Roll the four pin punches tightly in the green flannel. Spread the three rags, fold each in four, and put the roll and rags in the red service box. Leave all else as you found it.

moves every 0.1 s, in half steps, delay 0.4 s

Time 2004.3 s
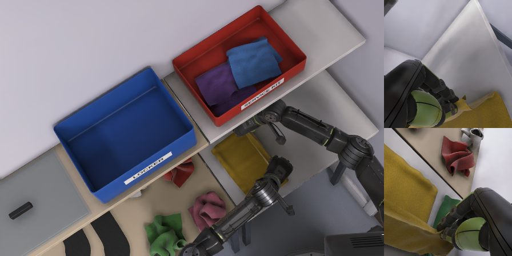C567 R503956432494593535408509462000t513546624i523552626m501551627r487547622l472549610e592919393 L532955391487594532430514430000t515458624i522447626m505451626r487453622l472451609e464912310

R480502491503500499500 L487506479498502499500
R489500499 L496504486
hold
hold
hold
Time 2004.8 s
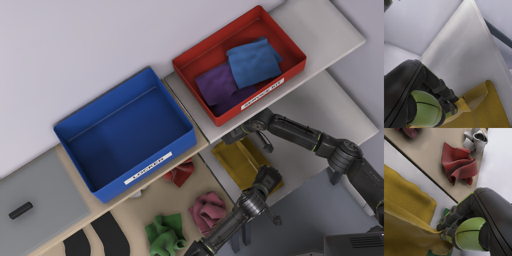C567 R493959426497593535409512461000t513546624i523552626m501551627r487547622l472549610e583918390 L522957384489594533428515432000t514458624i522447626m504451626r487453622l472451609e457912300

hold
R497500501 L505504491499502497500
R494504499503498499500 L500510491
R489510496503494499500 L497516489499504497500
R485512494503492499500 L495518488499504497500
R483514493504492497500 L492518489499504497500
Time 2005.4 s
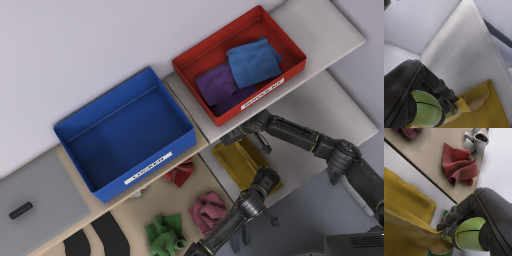C567 R492959425498593536409512462000t513546624i523552626m501551627r487547622l472549610e582918389 L522958384489594533428515432000t514458624i522447626m504451626r487453622l472451609e456912298

R483514490505492498500 L492518489499504497500
R484514491504492500500 L492520489499506497500
R486516492503492499500 L493520487500506496500
R488516493503492499500 L493520487498504495500
R486516492503490499500 L493520487498504495500
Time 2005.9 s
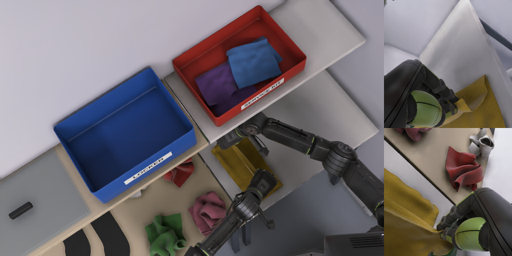C567 R489962423497593536410514458000t513546624i523552626m501551627r487547622l472549610e578917387 L520961383491594534427517434000t514458624i522447626m504451625r487453622l472451609e455912295

R486518492504490497500 L495520488498504495500e493492492
R488518493504490497500 L494522485499504493500
R491516492503492499500 L494520485499504493500
R491516491503492499500e482488495 L497520485498504495500
R494518490504492497500e484488496 L500520484497504494500
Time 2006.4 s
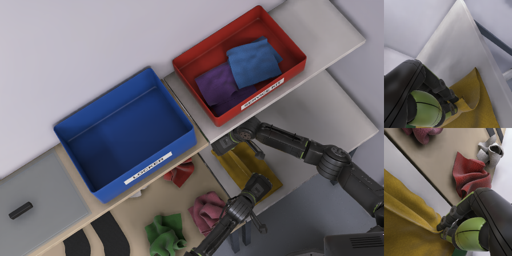C567 R485967420496593538414516451000t513547624i523552626m501551627r487547622l472549610e573917384 L516966381495594535424519437000t514458624i522447626m504452625r487453622l472451609e453912291

R498516492504494497500e486492492 L503522483497504494500
R499512493503496499500e490496494 L504518484
R500508496502496501500e493496496 L505514487497502496500
Re494496499
hold
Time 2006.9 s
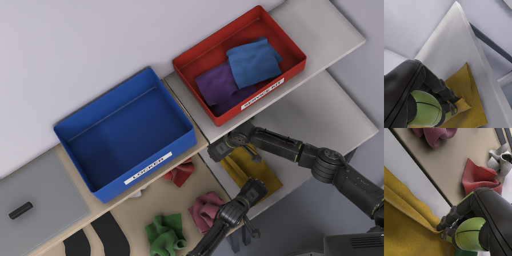C567 R481973417496592539419520444000t513547624i523552626m501551627r487547622l472549610e569916382 L513972378502594535423524440000t514458624i522447626m504452625r487453622l472451609e452911289

L508502493
R503496504
hold
hold
Rt505526486i496483492m503490494r500501500l500501500 L507500495t504471486i497520491m501506496r500499500l500499500
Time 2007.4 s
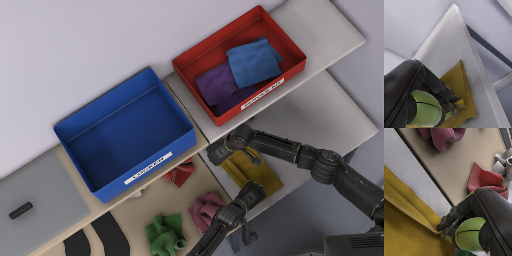C567 R481976415495592539421521443000t513547624i523552626m501551627r487547622l472549610e568916382 L513975376504594534423525441000t514458624i522447626m504452625r487453622l472451609e451911288

R503496502t504510494i497495497m503499497r499509501l499505500 L507498495t503487494i499507497m500496499r499491501l498493501
R505494503t502488500i498510500m501513500r499517501l499516501 L506498497496500500500t501509499i499489499m500484500r499481501l499483501
R505494503503498499500t501476501i499518500m502519500r499525501l500523500e502488505 L506498497t501521500i499481499m500480500r500478501l500477500
Rt502473501i498518499m502518499r501517500l501518500 Lt502525501i499480499m500482501r501486499
R504498500t500483501i499512499m501510499r501509499l501509499 Lt500517501m500487501r501491499
Rt500494500i499504500l501504499 Lt500506500i500495500r500495499l501496499
R504498497r500500499 Lm500497500l501498500
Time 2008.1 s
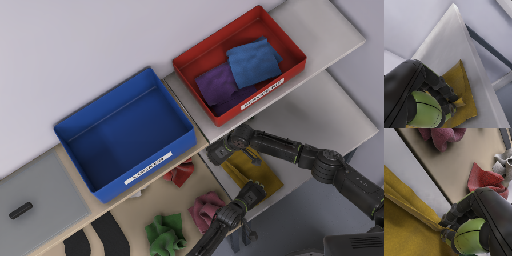C567 R481975415495592540421521442000t514543623i522558626m503558626r487559623l471559610e569916382 L513974376505594533423524441001t514460623i522443626m504443624r486440623l470440610e451910288

Rt500501500 Lt500499500i500501500
Ri500499500 Lr500499500
Rt500501500m500499500
hold
hold
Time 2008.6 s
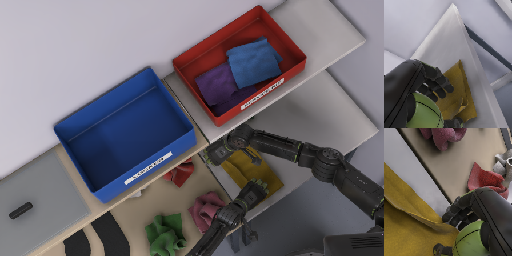C567 R481975415495591540421521442035t515522624i521572626m504572625r487572622l473574609e569915383 L513974375505595532423524441039t515480624i521426625m504427625r487427622l472425609e451910288

hold
hold
R504498500 L506498501
R506498501
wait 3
R500486496497502505500 L503498499496500503500
R498472495493506508500 L504496500493502505500
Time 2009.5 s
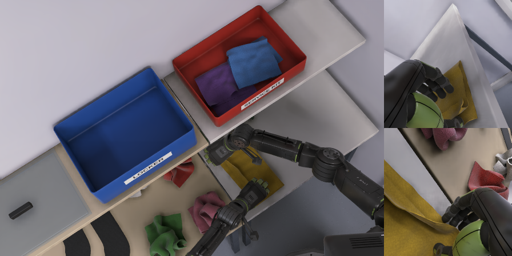C567 R482976415495591540421521442033t515523624i521571626m504571625r487571622l473574609e569915383 L514974376505595532423524441038t515480624i521427625m504427625r487426622l472425609e451911289

R503462499490514510500 L504494505490502510500
R508456502489522512500 L503496506486502513500
R516454504488528509500 L503496506486504513500
R519456506489532508500 L503496506486504513500
R525462509489532508500 L502496505486504513500
R529468509489532508500 L502498505488504509500
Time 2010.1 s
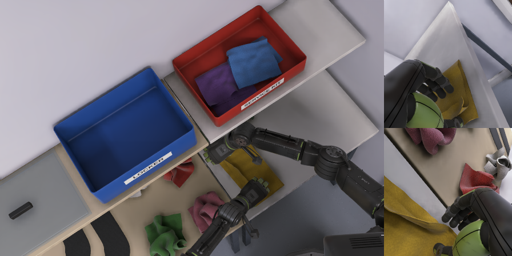C567 R481971415493593536417515446033t515523624i521571626m504571625r487571622l473574609e572915385 L513974376501596528422518441038t515480624i521427625m504427625r487426622l472425609e452909291

R535478511489534508500 L502498505491502509500
R541486509489534508500 L503500504492500507500
R545490509489532508500 L503500502493500505500
R545492509491532509500e551512510 L504500500494500506500
R545494509491534509500e550510509 L504500500494500506500
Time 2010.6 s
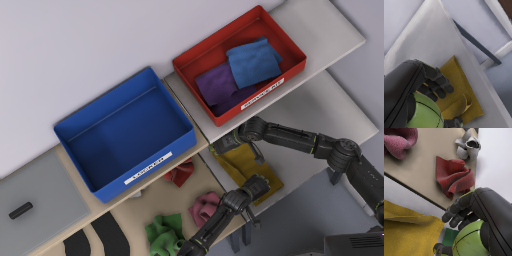C567 R486960417495596528404503471033t515523624i521571626m504571625r487571622l473574609e583916391 L513974378491598515418501442038t515480624i521427625m504427625r487426622l472425609e454905300

R544494511489534508500 L504500500493500505500
R544494511489534508500 L502500501493498505500
R544492511491532509500 L502500501494498503500
R537494507493526505500 L502500501496500503500
R526496503495518504500 L501500498498502503500
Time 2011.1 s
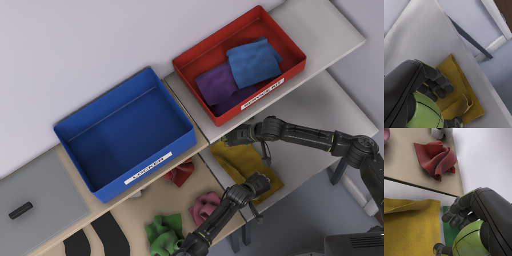C567 R498958420495598520400494503033t515523624i521571626m504571625r487571622l473574609e598920394 L513975378485599508418492443038t515480624i521427625m504427625r487426622l472425609e457903305

R512496500498510503500 L501498498
hold
R501498498
hold
hold
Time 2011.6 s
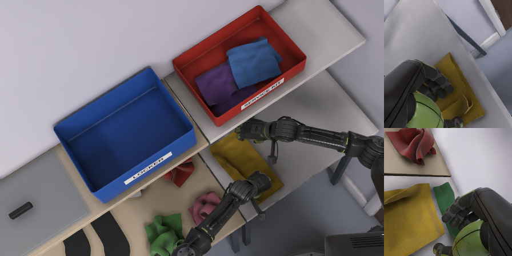C567 R508957422493599514405489529033t515523624i521571626m504571625r487571622l473574609e608923394 L514975379482598503419487443038t515480624i521427625m504427625r487426622l472425609e458903308

hold
R499498497 L499498497
hold
hold
R499498497
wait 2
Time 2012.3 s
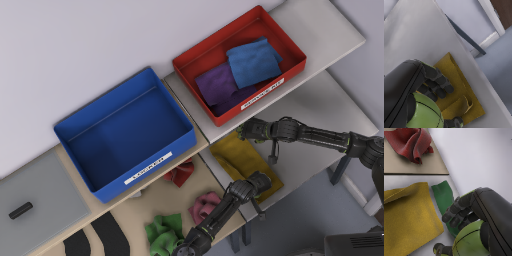C567 R509957422493599513405489531033t515523624i521571626m504571625r487571622l473574609e609923394 L513975379481598503419486443038t515480624i521427625m504427625r487426622l472425609e458902308

L499498497498498499500
L496500495497498498500
L494500494495498497500e501496503
L491500495495498497500
L491500495495500497500
L491500492
R501498498 L491498492498500499500
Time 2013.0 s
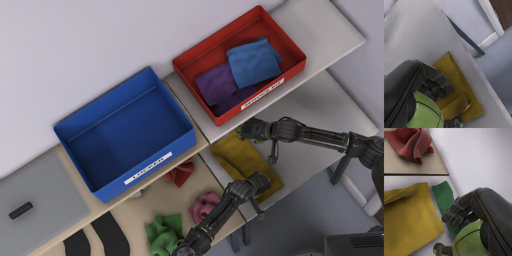C567 R508957422493599513405489531033t515523624i521571626m504571625r487571622l473574609e609923394 L513976378483598501419486443038t515480624i521427625m504427625r487426622l472425609e458903308

L491498492
L491498492499498502500
L491498492
L492498493499500502500
L492498493
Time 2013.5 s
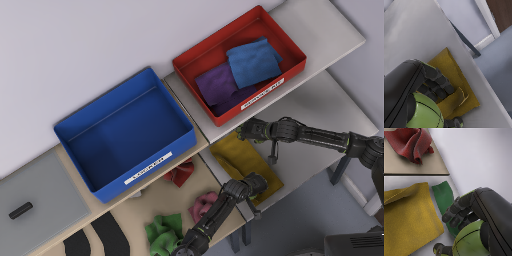C567 R508957422493599513405489531033t515523624i521571626m504571625r487571622l473574609e609923394 L510976377485599497419486443038t515480624i521427625m504427625r487426622l472425609e458902307

L491496492
L491496492
L491496492499500502500
L492496493
L492496493499500502500
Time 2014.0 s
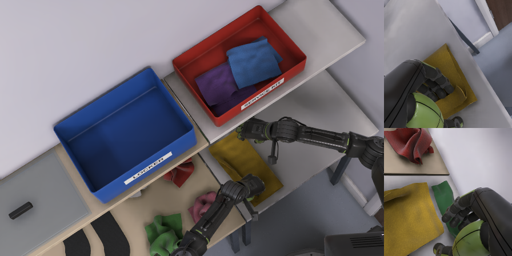C567 R508957422493599513405489531033t515523624i521571626m504571625r487571622l473574609e609923394 L508976376483599496420484442038t515480624i521427625m504427625r487426622l472425609e456902305

L492496493
L494496494499500502500
hold
L499498497
hold
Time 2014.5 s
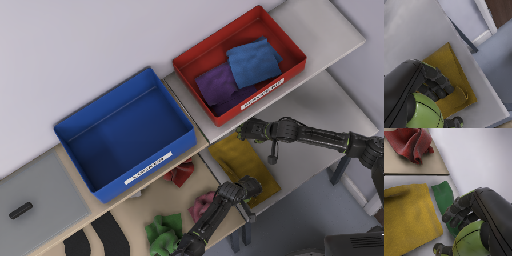C567 R508957422493599513405489531033t515523624i521571626m504571625r487571622l473574609e609923394 L505975374482598496420483443038t515480624i521427625m504427625r487426622l472425609e455901303

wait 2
L499498497
L497496494
L495496493499502502500
L492496493
L492496493499500502500
L492494493499500502500
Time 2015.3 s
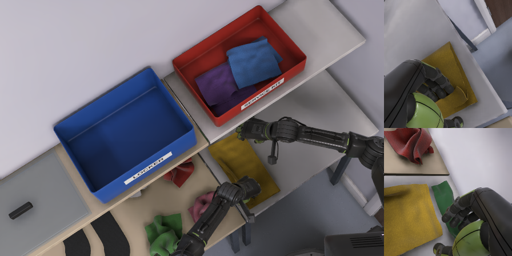C567 R508957422493599513405489531033t515523624i521571626m504571625r487571622l473574609e609923394 L504975373482598495420482443038t515480624i521427625m504427625r487426622l472425609e455901303

L492494493498500503500
L491496492
L491496492499500502500
L493494492
L493494492499500502500
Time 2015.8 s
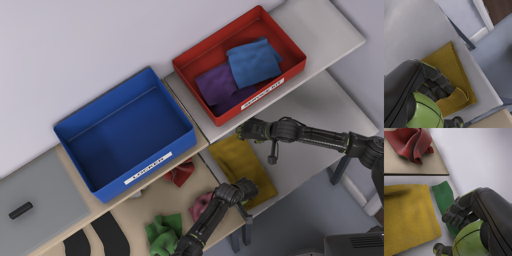C567 R508957422493599513405489531033t515523624i521571626m504571625r487571622l473574609e609923394 L502974372480598494420481443038t515480624i521427625m504427625r487426622l472425609e454900301

L492494493
L494496494499500502500
L496496495
hold
hold
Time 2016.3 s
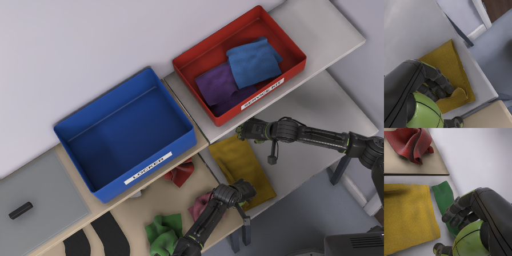C567 R508957422493599513405489531033t515523624i521571626m504571625r487571622l473574609e609923394 L499973370478597493420478444038t515480624i521427625m504427625r487426622l472425609e453899300

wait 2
L502496497499500502500
L500496496498500503500
L498494492496500507500e502488508
L497494489495500509500e503484511
L498492487496500507500
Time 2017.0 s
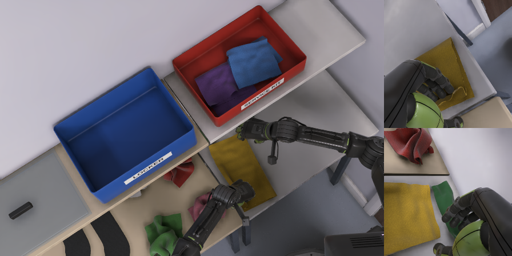C567 R508957422493599513405489531033t515523624i521571626m504571625r487571622l473574609e609923394 L498973369478597493420477444038t515480624i521427625m504427625r487426622l472425609e452898299

L498494487496502507500
L495494488495500509500
L495496488494500506500
L495496488494500506500
L494494490496500507500
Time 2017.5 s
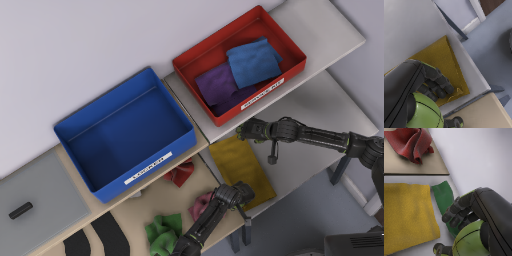C567 R508957422493599513405489531033t515523624i521571626m504571625r487571622l473574609e609923394 L497972367473596489422471445038t515480624i521427625m504427625r487426622l472425609e453895300

L497494494
L497494494499500502500
hold
L499498497499500502500
hold
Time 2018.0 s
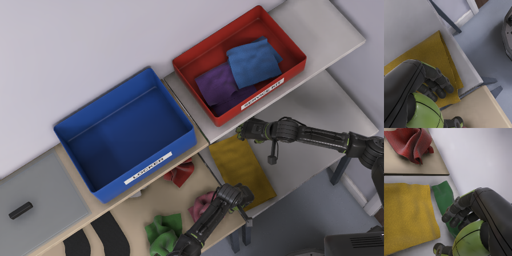C567 R508957422493599513405489531033t515523624i521571626m504571625r487571622l473574609e609923394 L495971364466593485424463446038t515480624i521427625m504427625r487426622l472425609e453893301

hold
L501488498502500497500
L499480497505500491500
L497474498509496489500
L497472498510490487500
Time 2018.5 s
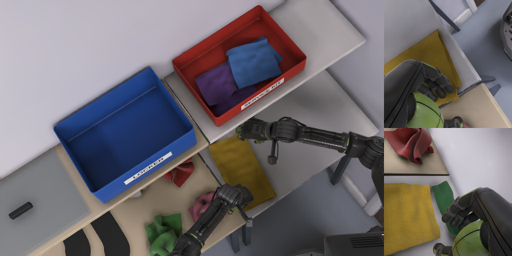C567 R508957422493599513405489531033t515523624i521571626m504571625r487571622l473574609e609923394 L494971364465592484424462447038t515480624i521427625m504427625r487426622l472425609e453893301

L496472503511486488500
L498476508510482490500
L501482510509480489500
L500486512509476489500
L500486512509474491500
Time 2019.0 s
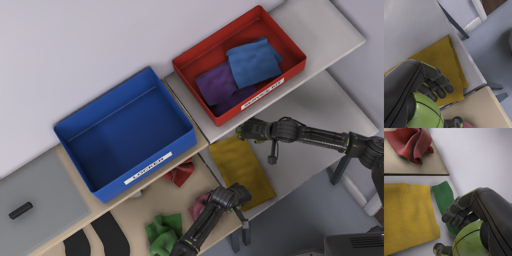C567 R508957422493599513405489531033t515523624i521571626m504571625r487571622l473574609e609923394 L494965364474596489424473441038t515480624i521427625m504427625r487426622l472425609e450892295

L500486512509474491500e495496488
L500486512510474490500
L499486513510474490500
L500486512509474491500
L500486512509474491500
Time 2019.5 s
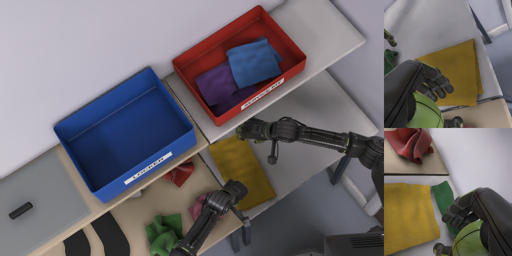C567 R508957422493599513405489531033t515523624i521571626m504571625r487571622l473574609e609923394 L494961368486599493437486424038t515480624i521427625m504427625r487426622l472425609e448893290

L501488510507480492500
L502492505505486496500
L501496503504492497500
hold
hold
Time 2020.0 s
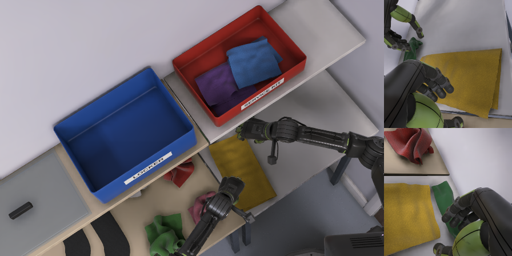C567 R508957422493599513405489531033t515523624i521571626m504571625r487571622l473574609e609923394 L494958371496600500457498410038t515480624i521427625m504427625r487426622l472425609e447893287

hold
R505498496497504501500t500488500i500512500m500512500r500512500l500511500 L498498503501494498500t500512500i500488500m500488500r500488500l500488500
R507500492495510502500t500485500i500514500m500515500r500514500l500512500 L495498509499488497500l501489500
R510504490493516501500t500487500 L494500515500484496500
R514504487492520502500r500506500 L492502518501480494500l500497499
R515502485491522504500i500502500r500502500l500502500 L489502519502478492500
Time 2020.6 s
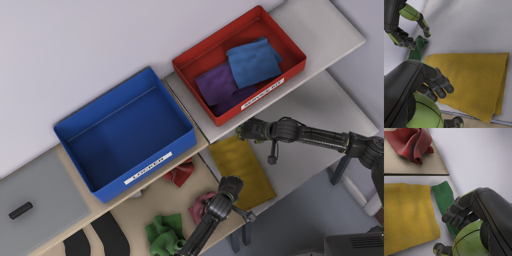C567 R508957422493599513405489531033t515523624i521571626m504571625r487571622l473574609e609923394 L494957372497600502461500408038t515480624i521427625m504427625r487426622l472425609e447894286

R515504485489524503500l500502500 L488502521502476492500
R513504485490524501500l500502500 L489502519502478492500l500499500
R512506482492522502500 L489502519502478492500
R512506484491522504500 L490502522502478492500e505506512
R513508485490522506500 L492504523502478492500
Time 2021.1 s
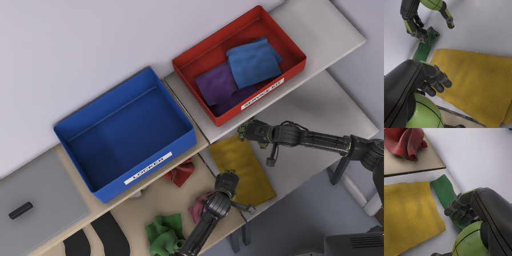C567 R511958419492599507412490546062t515508624i521585626m504585625r487586622l473586609e611926393 L492958377503600502477503403062t515492624i521415625m504415625r487414622l473413609e447896287

R510508483490522506500 L494508524502480492500
R506512481490522506500 L495512525500480491500
R501512478492522507500 L496516528500482491500
R501516478492522507500 L500518530500484491500
R502516476491520509500 L500518530500484491500
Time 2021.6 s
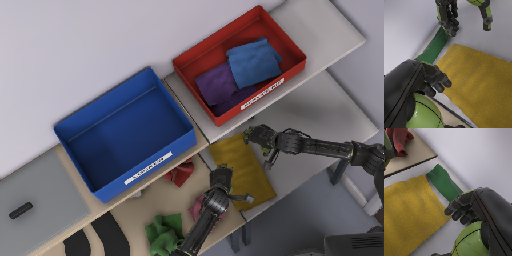C567 R514961415490599500424492565063t515508624i521585626m504585625r487586622l472588609e612931390 L489959383510599505498505400062t515492624i521415625m504415625r487414622l472412609e449899289

R501516478491520509500 L499516527503484490500
R501512482493518508500 L500514521502486492500
R501508487495512504500 L500508516500490496500
R502504492 L501504507501496498500
R500500496499502502500
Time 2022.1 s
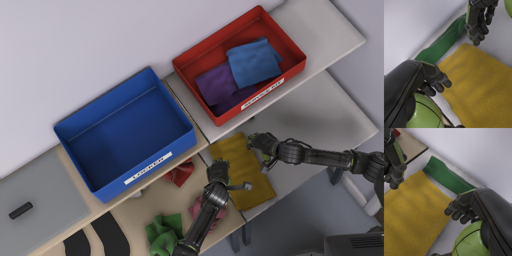C567 R514965409482598494440494580063t515508624i521585626m504585625r487586622l472588609e613937385 L488964391518598507515505401062t515492624i521415625m504415625r487414622l472412609e452904295

R501498498
hold
hold
R501502498 L503502499
R499508497 L504506500
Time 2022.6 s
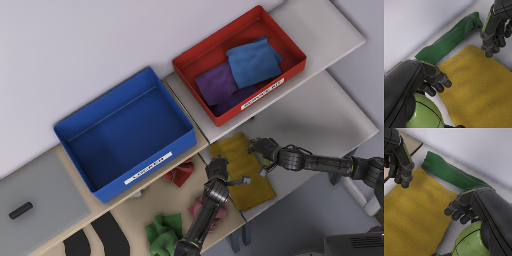C567 R514967406478597491448496585063t515508624i521585626m504585625r487586622l472588609e613940382 L488967395521597510523505403062t515492624i521415625m504415625r487414622l472412609e454907297

R497514498 L506514501
R495518497 L506518501
R496520495 L504520500
R497520496503500499500 L504520500
R498520499 L504520500
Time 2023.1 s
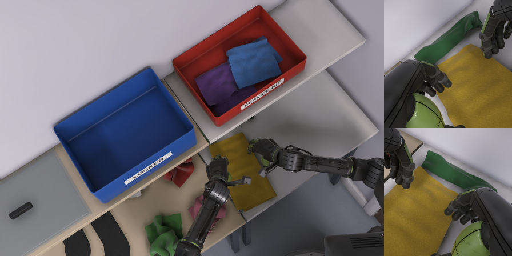C567 R514968406478597491448496585063t515508624i521585626m504585625r487586622l472588609e613941382 L488967396521597510523505403062t515492624i521415625m504415625r487414622l472412609e454907297

R501518498e501500498 L505518498
R501514498 L502516497
R500510500 L501510498
R501506498 L500504500
hold
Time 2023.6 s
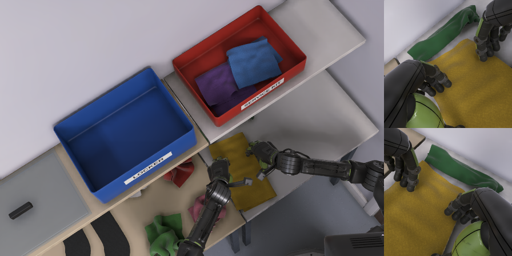C567 R513974406478597492448495585063t515508624i521585626m504585625r487586622l472588609e612942380 L489973396521597510523505403062t515492624i521415625m504415625r487414622l472412609e456911298

hold
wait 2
R501502498 L503500499
R500504500 L503504499
R499504497 L503504499
R499502497 L503502499
